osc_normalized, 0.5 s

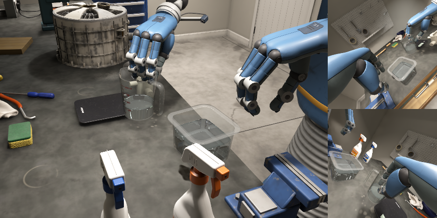R 788 -191 164, 30 24 -92, 69 61 39, 1, tips 27 58 198, 36 90 200, 8 81 198, -22 93 194. L 638 177 235, 20 -5 -98, -94 26 -21, 50, tips 27 -37 198, 37 -113 199, 7 -113 200, -22 -114 193. Camera 1091 670 582, -32 -80 -51, -93 37 1

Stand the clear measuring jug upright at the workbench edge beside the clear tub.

[-0.555, -0.190, -0.072, -0.004, -0.011, 0.175, 1.00, 0.000, 0.000, 0.000, 0.000, 0.000, 0.000, 0.000, 0.000, 0.000, 0.000, 0.000, 0.000, 0.000, -0.001, 0.000, 0.000, 0.000, 0.000, 0.34, 0.000, 0.000, 0.000, 0.000, 0.000, 0.000, 0.000, 0.000, 0.000, 0.000, 0.000, 0.000]
